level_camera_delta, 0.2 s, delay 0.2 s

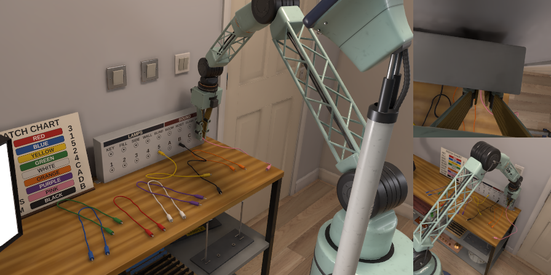R 3 784 1687, -9 99 9, 71 0 71, 12. Camera 849, 2 43 90, 100 -4 0

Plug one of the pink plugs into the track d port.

R500500500500500500513
